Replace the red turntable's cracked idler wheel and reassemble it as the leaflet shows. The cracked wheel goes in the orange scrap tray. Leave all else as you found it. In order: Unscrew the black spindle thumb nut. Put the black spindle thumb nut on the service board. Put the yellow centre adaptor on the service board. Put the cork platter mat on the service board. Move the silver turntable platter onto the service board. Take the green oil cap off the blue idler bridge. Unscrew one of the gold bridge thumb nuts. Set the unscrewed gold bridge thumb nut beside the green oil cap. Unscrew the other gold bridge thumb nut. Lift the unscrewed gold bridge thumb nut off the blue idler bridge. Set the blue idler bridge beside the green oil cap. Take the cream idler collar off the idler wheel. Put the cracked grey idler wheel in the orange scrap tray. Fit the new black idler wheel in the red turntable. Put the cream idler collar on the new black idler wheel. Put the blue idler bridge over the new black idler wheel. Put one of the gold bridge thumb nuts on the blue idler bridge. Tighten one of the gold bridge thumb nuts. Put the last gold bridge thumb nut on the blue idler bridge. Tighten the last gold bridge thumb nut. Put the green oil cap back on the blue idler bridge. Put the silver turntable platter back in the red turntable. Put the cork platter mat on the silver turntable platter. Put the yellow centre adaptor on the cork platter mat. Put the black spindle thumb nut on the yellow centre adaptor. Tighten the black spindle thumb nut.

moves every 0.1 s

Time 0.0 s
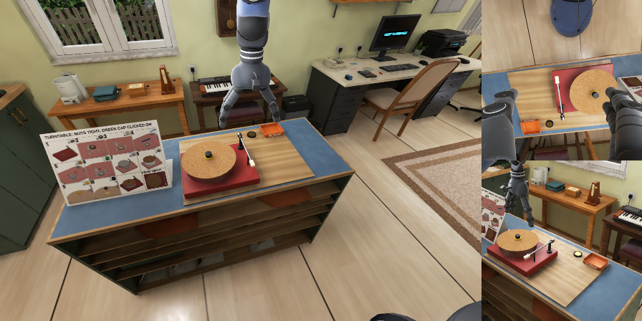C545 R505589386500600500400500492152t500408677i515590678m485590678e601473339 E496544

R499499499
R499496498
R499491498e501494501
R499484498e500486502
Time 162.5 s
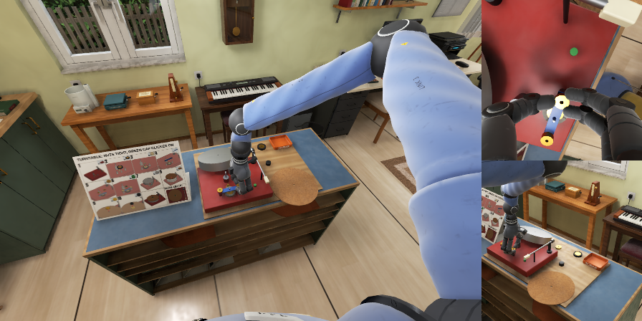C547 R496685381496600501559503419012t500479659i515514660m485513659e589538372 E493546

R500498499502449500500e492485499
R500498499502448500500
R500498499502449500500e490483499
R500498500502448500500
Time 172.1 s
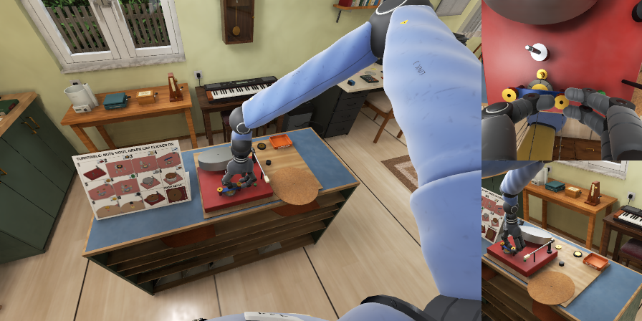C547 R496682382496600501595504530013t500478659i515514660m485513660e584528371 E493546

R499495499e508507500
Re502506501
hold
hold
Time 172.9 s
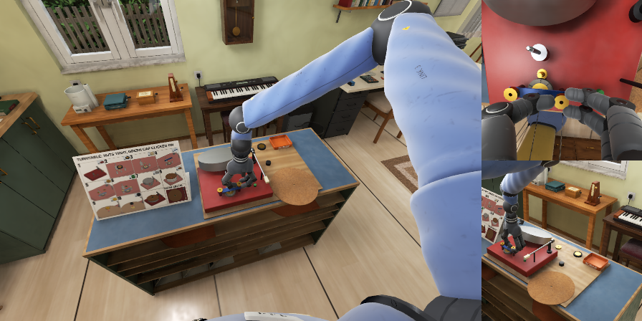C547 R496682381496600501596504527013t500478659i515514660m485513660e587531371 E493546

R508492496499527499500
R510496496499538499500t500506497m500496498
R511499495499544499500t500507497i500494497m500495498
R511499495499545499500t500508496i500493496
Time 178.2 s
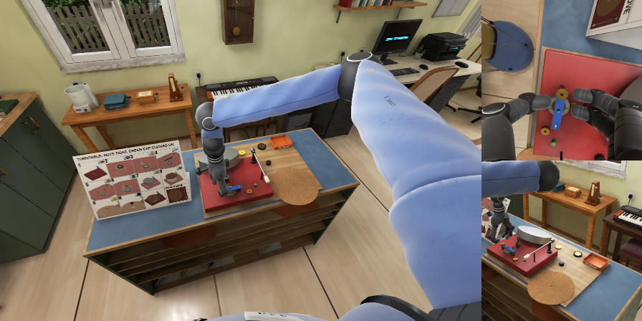C547 R475677375500600500462500593032t500472659i515527661m485526660e577556376 E493546

hold
R499499499
Re491479501
hold
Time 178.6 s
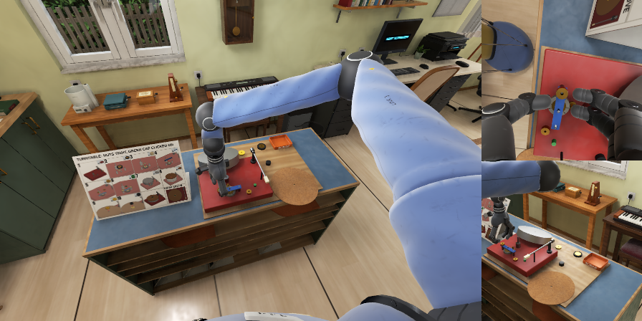C547 R474677375500600500463500593032t500472659i515527661m485526660e576556375 E493546

R499503499501500499500
R499512500502500497500e484490502
R499518500503500496500
R498517499
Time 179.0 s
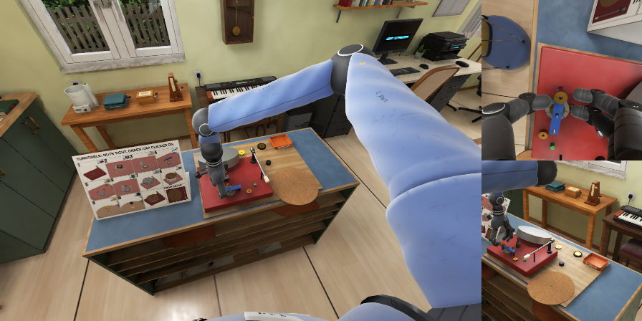C547 R474681376503600503463499593032t500472659i515527661m485526660e570552376 E493546

R500512498
hold
R500500499
hold
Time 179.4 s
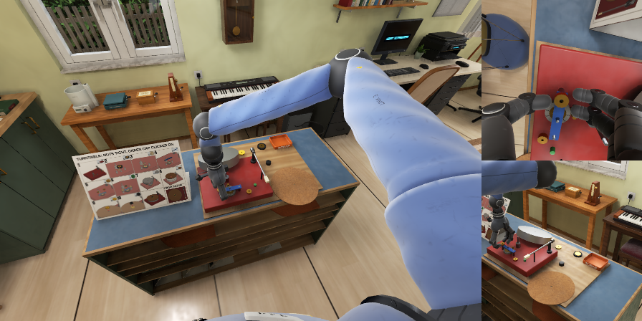C547 R475684376503600503463499593032t500472659i515527661m485526660e570555376 E493546

hold
hold
Rt500505500i500495500m500495500
Rt500506500i500494500
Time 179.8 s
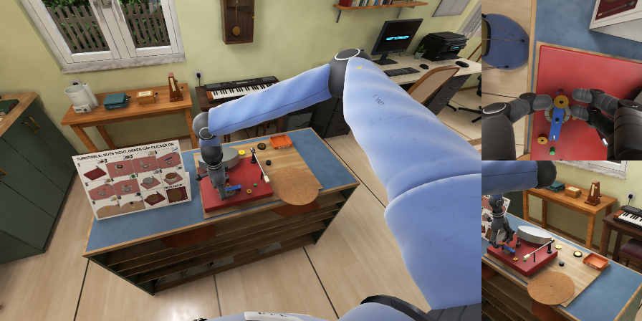C547 R474684376504600503463498593027t500474659i515524661m485524660e570555376 E493546

Rm500495500
Rt500503500i500494500m500495500
Rt500497500i500494500m500495500
Ri500494500m500495500
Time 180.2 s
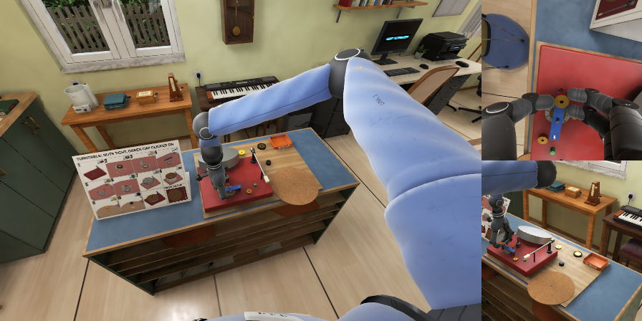C547 R474684376503600503463498593020t500475659i515517661m485518660e570555376 E493546

Ri500494500m500495500
Ri500494500m500495500
Ri500499500m500495500
Ri500500499m500494500
Rt500505499i500497498m500499499
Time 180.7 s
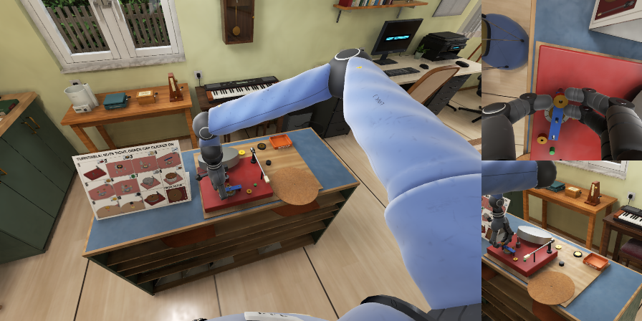C547 R474684376503600503463498593017t500474659i515514661m485513661e570555376 E493546

Rt500509497i500493497m500496497
Rt500513494i500490495m500493494
Rt500512494i500490494m500491494
Rt500508496i500492496m500493496
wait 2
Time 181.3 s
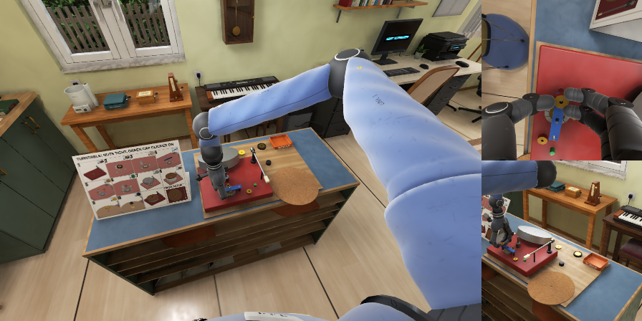C547 R474684376504600503463499593012t500478658i515513660m485513660e570555376 E493546

R500498499500491500500
R500498499499481499500
R499498499499468499500t500508496i500491496e495490500
R499499499498456499500t500510495i500489494m500491495
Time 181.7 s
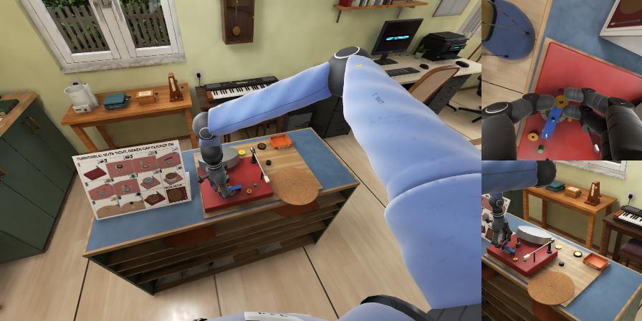C547 R474684376504600503440500580012t500478658i515513660m485513660e569552376 E493546

R500498498498450498500t500512494i500489494m500490495e493485500
R500498499498449498500
R500499499498448498500e494483500
R500498499498448499500
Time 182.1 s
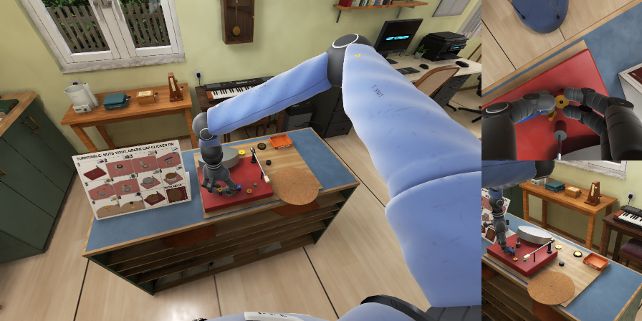C547 R475684375504600503402503519011t500478658i515512660m485512660e566546376 E493546

R500499499498449498500e490481499
R500499499498450498500
R500498499498450498500
R500498499498449498500e492484499
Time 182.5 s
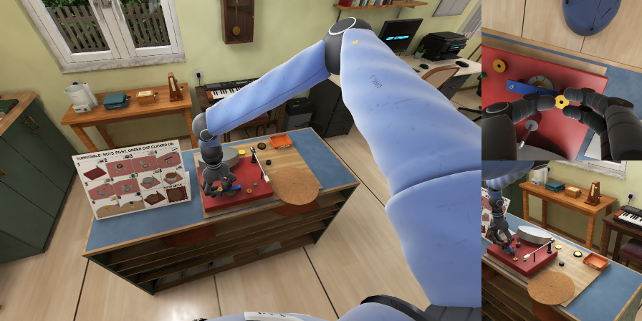C547 R475684375504600503415505448011t500479658i515512660m485513660e562538376 E493546

R500499499498449499500e489481498
R500499499498450499500
R500498499498449498500
R499499500498449498500e486483497
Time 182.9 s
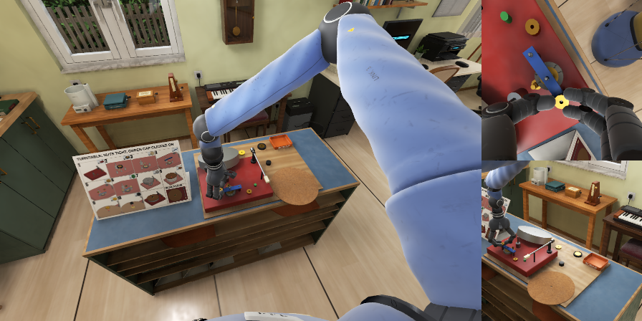C547 R475684375503600503473504404011t500479658i515512660m485513660e557531375 E493546

R499499500498449498500
R499498499498450498500e485482496
R499499499498450498500
R499499499498449498500e484482495
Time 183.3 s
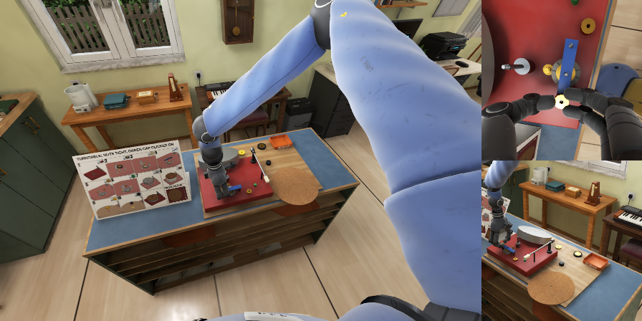C547 R475684375504600503546501411011t500479658i515512660m485513660e550522374 E493546

R499498499498449498500
R499499499498449498500
R499499499498449498500e482484494
R499498499498448498500i500488493
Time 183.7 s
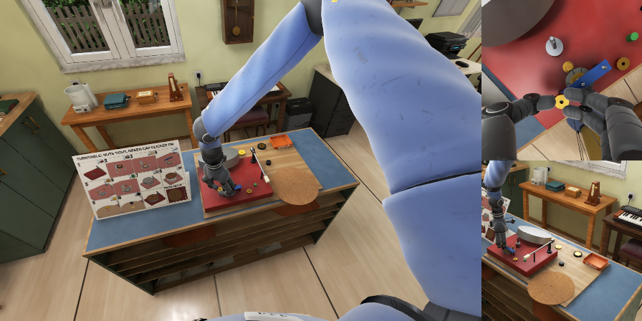C547 R475684375503600503594498466011t500479658i515512660m485513660e543514371 E493546

R499498499498446498500e478482492
R499499499498447498500
R499499499498448498500
R499498498498448498500e478486491
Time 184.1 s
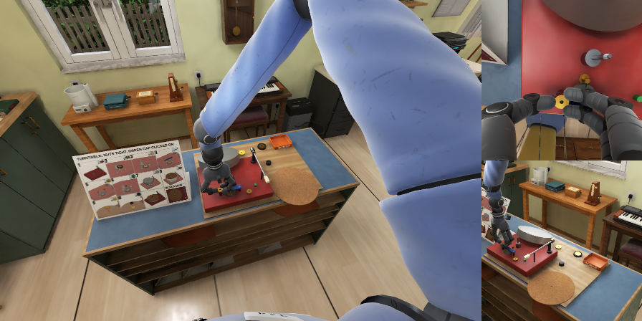C547 R475684376503600503591496541011t500479657i515512660m485513660e534507368 E493546

R499498498498448498500e480489492
R499498498498450498500e491497497
R499498498498451498500e500502501
R500498498498451498500e500503501
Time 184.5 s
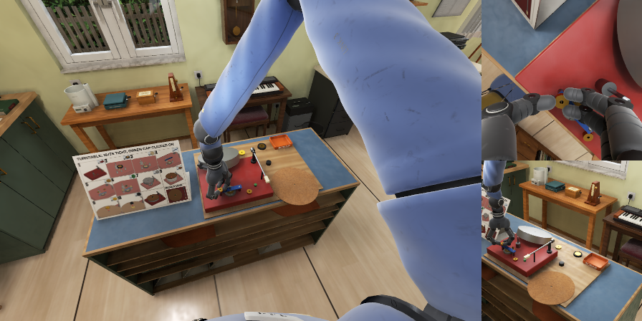C547 R475684375504600503539496592011t500479658i515512660m485513660e529504365 E493546

R500498498499459499500e501502501
R499498498499477499500
hold
hold
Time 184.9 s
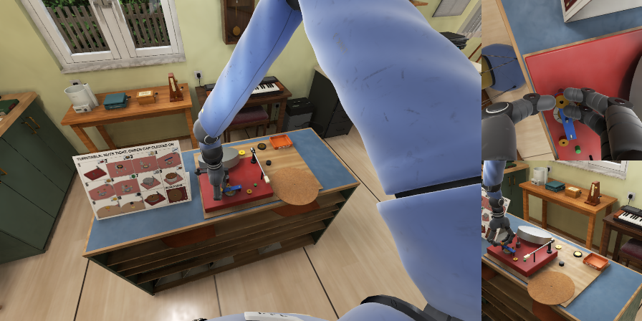C547 R475684375504600502501498600011t500479658i515512660m485513661e528504365 E493546

Rt500509496i500490494m500491495
Rt500504498i500496497m500496498
Rt500499500i500501500m500501500
Rt500498500i500502500m500502500
Rt500497500i500502500m500503500
Rt500496500i500503500m500503500
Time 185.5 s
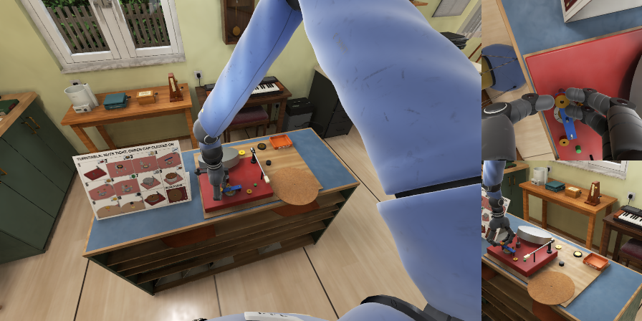C547 R475684375504600502502498600017t500476658i515515661m485516661e529504365 E493546

Rt500494500i500510499m500510499
Rt500498501i500511499m500510499
Rt500501500i500508499m500506499
Rt500502501i500502500m500501500
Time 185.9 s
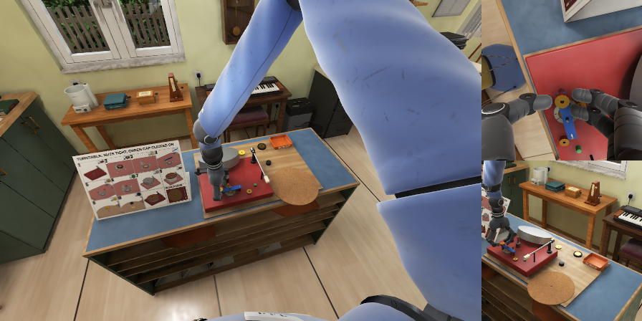C547 R475684375504600502502498600029t500474658i515526660m485525660e529504365 E493546

hold
Re507506504
R499499500501502501500i500499500e513509506
R500499500501511501500e525518511
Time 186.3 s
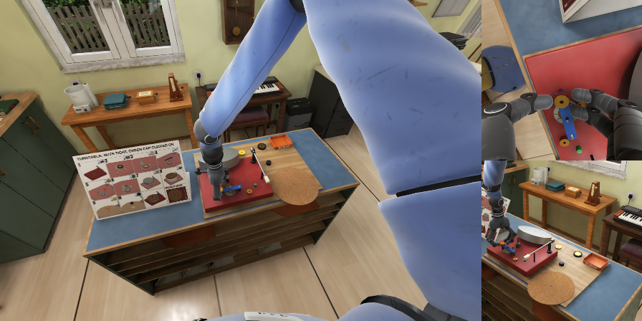C547 R475684376503600503505497600028t500474659i515525660m485525660e531505366 E493546

R500499499501521501500e537530516
R500499499501534501500e536532515
R500499499502545501500
R498499499502549501500
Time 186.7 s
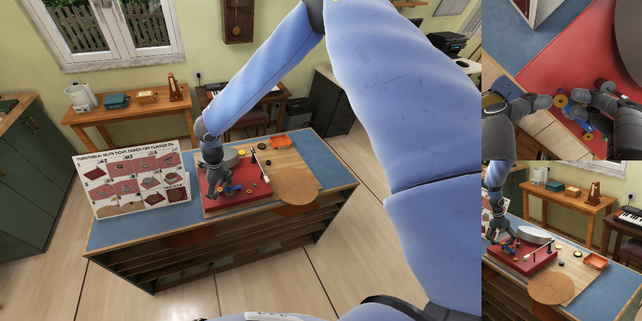C547 R475684375503600503555496583028t500474659i515524660m485524660e544515371 E493546

R498498498502550501500
R498499498502551501500
R499499499502551502500e515519505
R500500499502551502500
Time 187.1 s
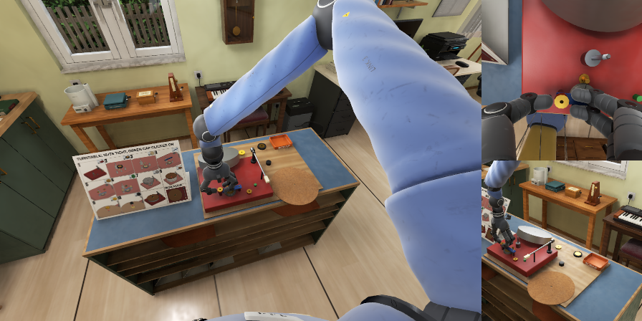C547 R475684376503600503597497523028t500474659i515524660m485524660e552523374 E493546

R500499499502551501500
R499499498502550501500
R499499499502551501500e514520504
R499499499502551501500
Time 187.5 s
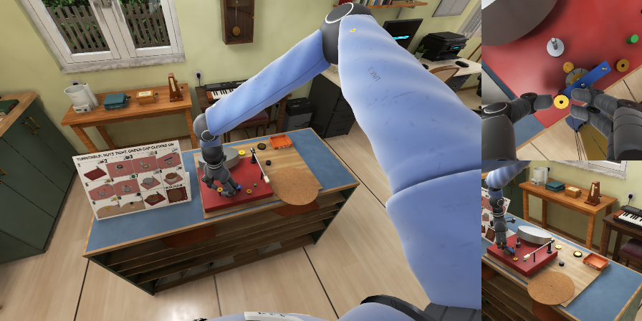C547 R475684376503600502587498451027t500474659i515524660m485524660e558532375 E493546

R499499499502550501500
R499500498502551502500e512521502
R499499499503551502500
R499499498502551501500
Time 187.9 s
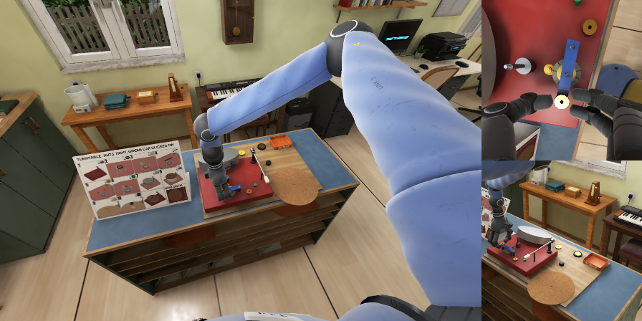C547 R475684375503600503530502405027t500474659i515524660m485524660e563540376 E493546

R499499499502551501500e508518501
R499500499502550501500
R499499499502551501500
R499499499502550502500e505513500
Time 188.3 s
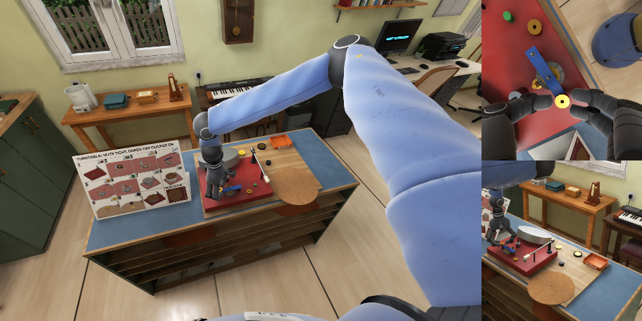C547 R475684376503600503466504406027t500474659i515524660m485524660e567547376 E493546

R499499499502546502500e503504500
R499498499502544501500
R499499498502546501500e505513500
R500500498502548501500
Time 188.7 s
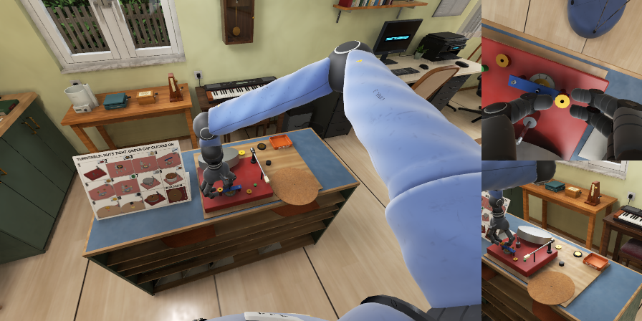C547 R475684376503600503410504456027t500474659i515524660m485524660e569550377 E493546

R499499499502550502500
R499498499502551502500
R499499498502550502500e506516499
R499499499502550501500
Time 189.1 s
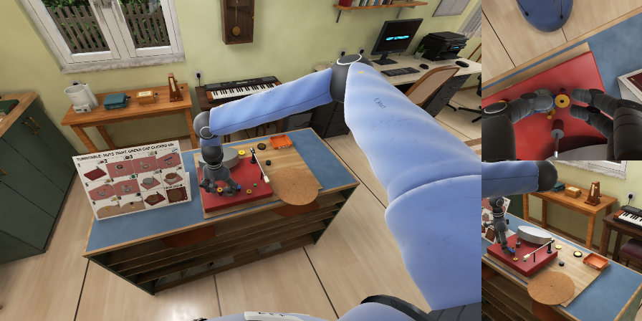C547 R474685375503600503404502529027t500474659i515524660m485524660e571559376 E493546

R499499499502549501500e505514499
R499501499502549502500
R499499499502549502500e504512499
R499498499501541501500
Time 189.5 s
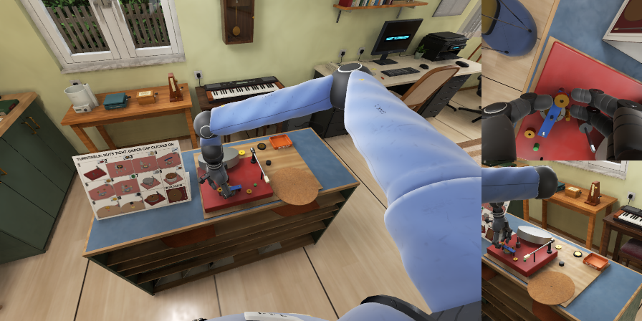C547 R474684376503600503447499584027t500474659i515524660m485524660e573563376 E493546

R499499499501523500500
R499499499
hold
hold
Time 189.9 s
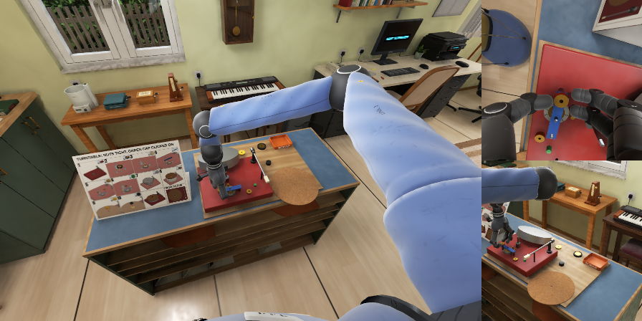C547 R474684376503600503457499590027t500474659i515524660m485524660e573564376 E493546

R499500499t500505500i500495501m500495500e502498500
Re498491501
R500500499i500495500m500495500e498488501
R499499499t500498500i500494500m500495500e497489501
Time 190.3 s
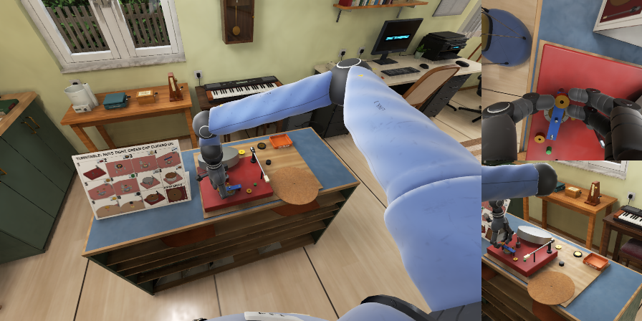C547 R475684376503600503457499590019t500478659i515519660m485519660e572561376 E493546

R499499500500498500500i500494500m500495500e501494500
R499500499500494500500i500495500m500495500e500498500
R499499499499477500500i500499500m500495500
R500499498498459499500i500500499m500495500e497490501
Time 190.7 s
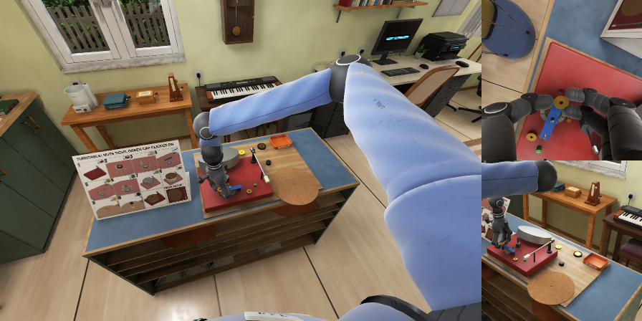C547 R474684376503600503437500578017t500475659i515515661m485514660e571558376 E493546

R500498499498451498500t500503499i500498499m500499499
R499498498498450498500t500506497i500494497m500498498
R499498498498449498500t500509496i500492496m500496497e495485501
R499498498498449499500i500491496m500495497
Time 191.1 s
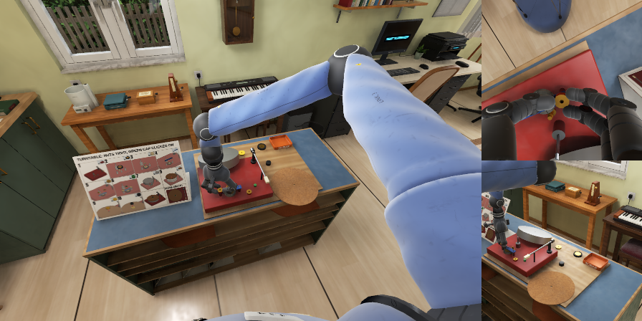C547 R475686376503600502401503515013t500478658i515515661m485513660e569554376 E493546

R499498498499450499500t500508497i500491496m500494497
R499499498499452499500i500490496e498495499
R500498498499454498500
R500498498498453498500
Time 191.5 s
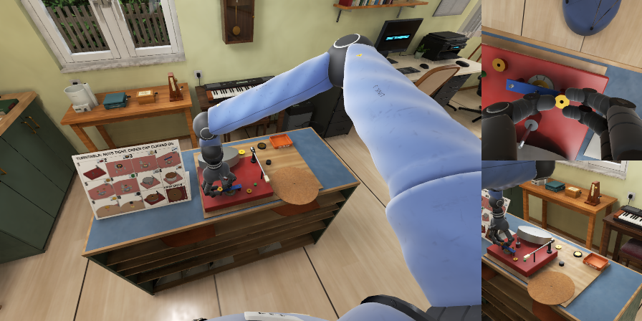C547 R474683376503600503415504448012t500479658i515515661m485512659e567547376 E493546

R500498499498451498500i500491496e493484500
R500499498498449498500
R500499499499449498500e490482499
R500499499499449499500
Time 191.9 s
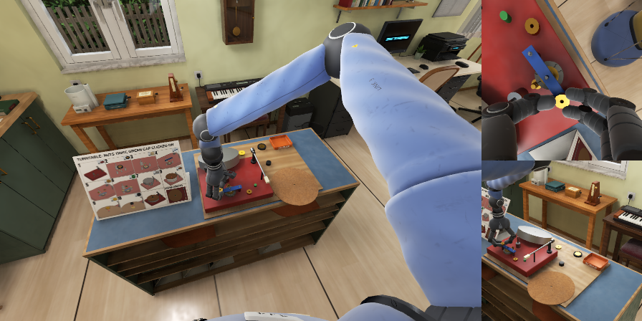C547 R474685376503600503463504407012t500479658i515515661m485512659e563541376 E493546

R500498499498449498500
R500498499498449498500e488482498
R500499499498449498500
R500498500498449499500
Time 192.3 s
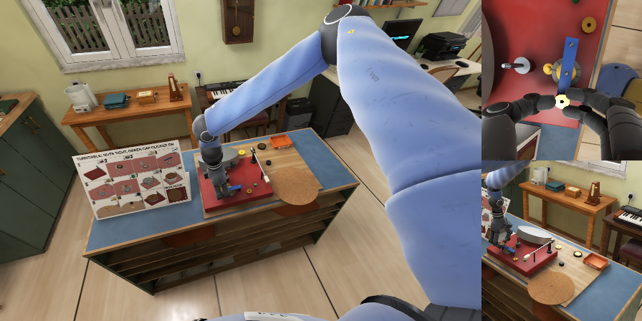C547 R474684375503600503546501411012t500479658i515515661m485512659e558532376 E493546

R500498500498450499500e489483497
R500498500499450498500
R500498500499449498500
R500498500498449498500e486482496
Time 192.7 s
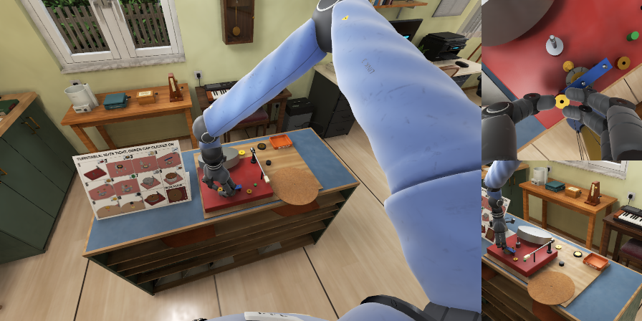C547 R475684375503600503594498466012t500479658i515515661m485512659e552525374 E493546

R500498500498449498500
R499498501498449498500
R499498501498449499500e484483494
R499498501498449499500
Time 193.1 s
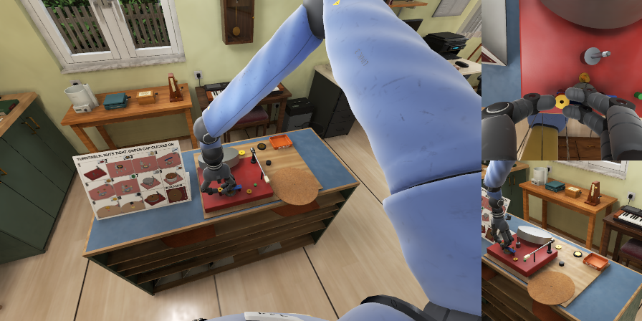C547 R475684375503600503592496539012t500479658i515515661m485512659e545517372 E493546

R499498500498448498500
R499498501498448498500i500490494m500495498e478482492
R498498500498448498500
R498497500499447498500
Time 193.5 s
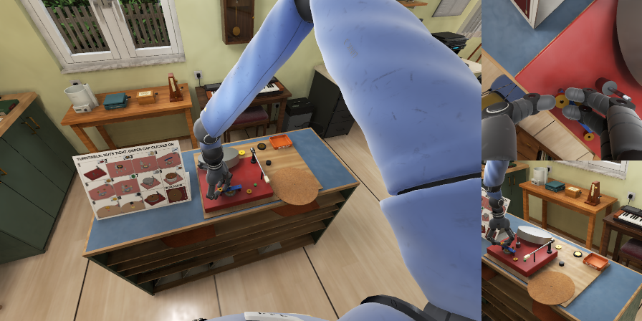C547 R475684375504600503539496592012t500479658i515515661m485512660e536509369 E493546

R498498500499452499500
R498498500499471499500
hold
R498498500500498500500
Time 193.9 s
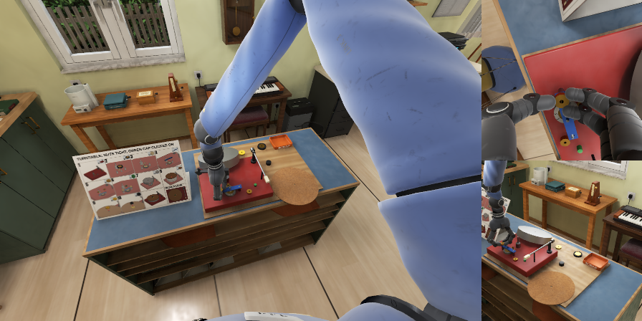C547 R475684375503600503504497600012t500479658i515515661m485512660e531505366 E493546

hold
hold
R498498499500502500500t500505498i500493496m500497498
R498498499500505500500t500502499i500498499m500499499e512511506
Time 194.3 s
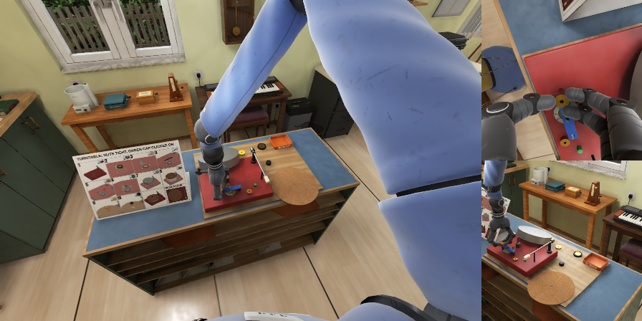C547 R475684375503600503504497600012t500479658i515515661m485512660e531505366 E493546

R498497499501514500500t500499500i500501500m500501500e527522512
R498497499501524501500t500498500i500502500m500502500e536531515
R498498499502537501500t500497500i500503500m500503500
R499499499502547501500t500496500i500505500m500505500
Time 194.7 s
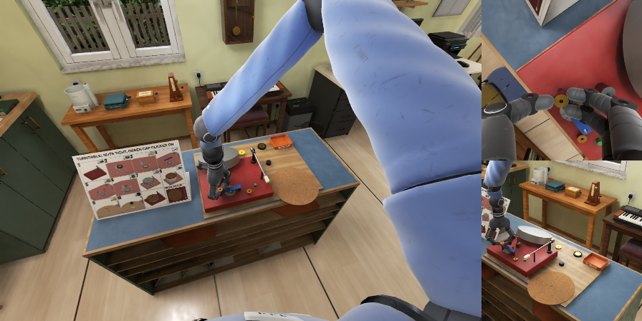C547 R475684375503600503544496590018t500475658i515518661m485515660e543514371 E493546

R498499498502550501500t500494500i500508499m500511499
R499499498502551502500t500497500i500506499m500509499
R499499498502551502500t500501500m500505500
R500499499502551501500
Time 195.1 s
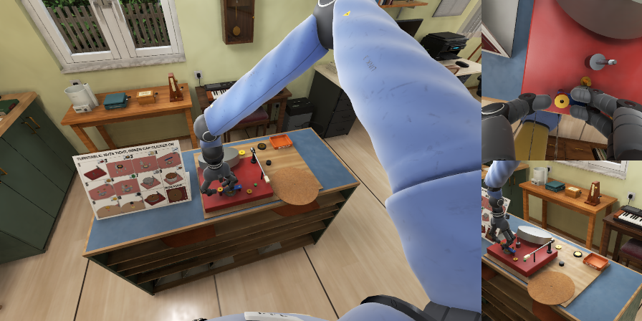C547 R475684375503600503593497536029t500473658i515524660m485524660e552523374 E493546

R499499499502550501500e512519504
R499499499502551501500t500501500
R499499499502550501500
R499499499502551502500e512520503
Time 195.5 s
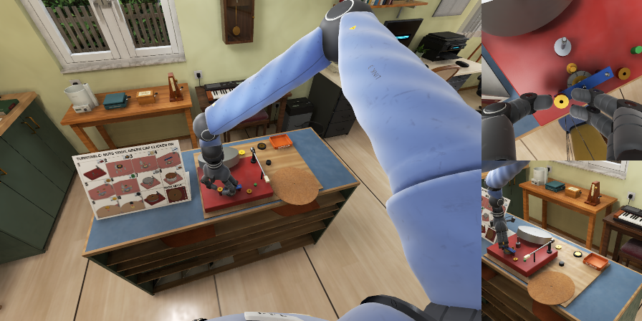C547 R475683375503600502593498463028t500474658i515524660m485524660e558531375 E493546

R499500499502551502500
R499499499502551501500
R499499499502551501500
R498499499502552501500e510519502
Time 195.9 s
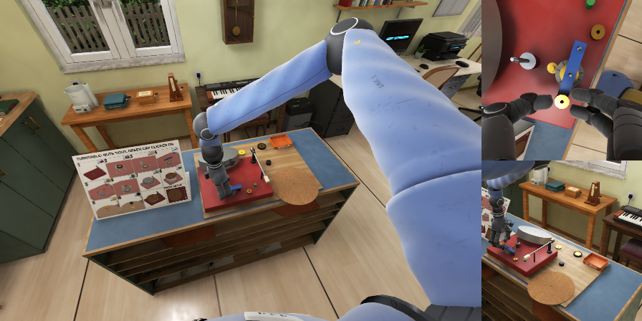C547 R475683376503600503551501414027t500474658i515524660m485524660e563539376 E493546

R499500498502551501500
R499499499502551501500
R499499499502550502500e508518500
R499499499502551502500
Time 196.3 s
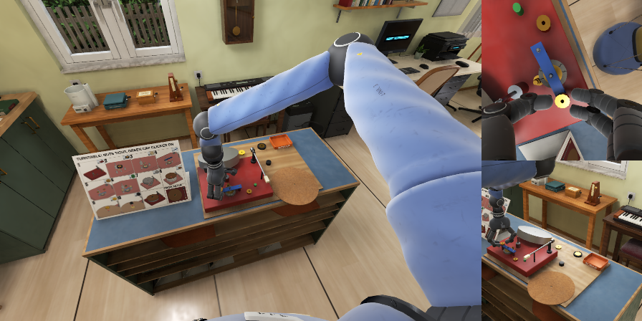C547 R474683376503600503469503405027t500474658i515524660m485524660e567545376 E493546

R500499498502549501500e502509500
R499499499502546501500e500506500
R498498499502544501500
R499499499502545501500
